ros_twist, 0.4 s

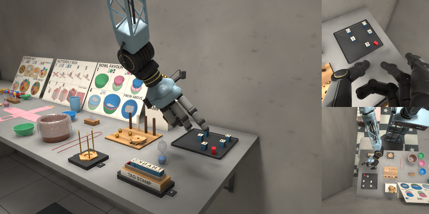R 675 -273 137, 49 -25 -84, -40 -91 4, 28, tips 0 -27 176, 30 91 178, 0 24 178, -30 -25 119. Base. Camera 88 -767 423, 67 69 -29, 71 -70 -1

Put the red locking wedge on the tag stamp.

twist: {linear: {x: 0.157, y: -0.031, z: -0.069}, angular: {x: -0.02, y: -0.03, z: -1.10}}
gripper: {position: 0.028}
thumb: {thumb_x: 0.000, thumb_y: 0.000, thumb_z: 0.000}
index: {index_x: 0.000, index_y: 0.000, index_z: 0.000}
middle: {middle_x: 0.000, middle_y: 0.000, middle_z: 0.000}
ring: {ring_x: 0.000, ring_y: 0.000, ring_z: 0.000}
cmd_vel: {linear: {x: 0.000, y: 0.000}, angular: {z: 0.000}}
